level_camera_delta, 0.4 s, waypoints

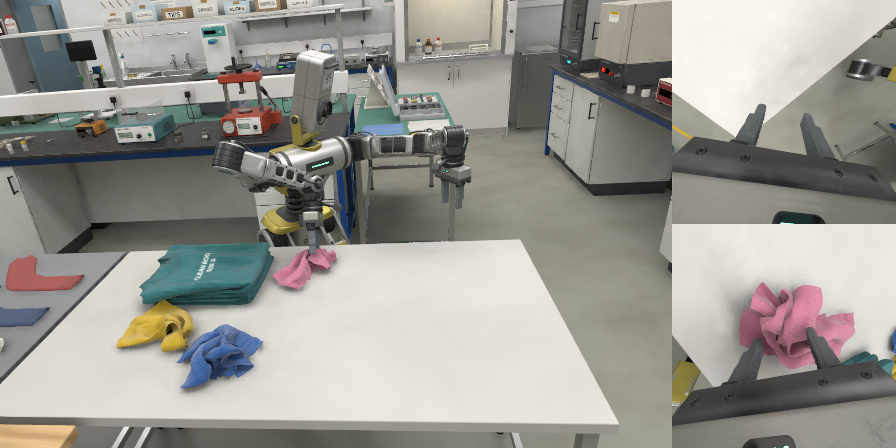R -130 727 1374, -4 91 -42, -9 -42 -90, 60. L 311 609 1401, 0 100 0, -50 0 87, 50. Base. Camera 1571, -4 42 91, 100 8 0

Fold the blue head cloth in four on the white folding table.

R501480513500499500500 L500500500500501500500 B500500500
